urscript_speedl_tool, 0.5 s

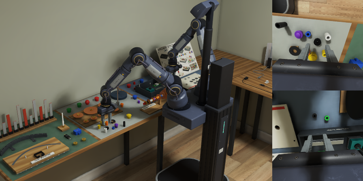R 289 1273 2818, 0 100 0, -73 -1 -68, 30. L -189 1314 2228, 0 100 0, -73 0 -68, 44. Base. Camera 1372, 0 44 90, 100 0 0

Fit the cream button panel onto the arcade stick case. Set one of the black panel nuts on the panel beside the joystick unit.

speedl(in_tool([0.023, -0.244, 0.013, 0.00, 0.00, 0.00]), a=5) # right
rq_move(184) # right
speedl(in_tool([0.000, -0.001, 0.000, 0.00, 0.00, 0.00]), a=5) # left
rq_move(153) # left
set_base([0.000, 0.000, 0.000])
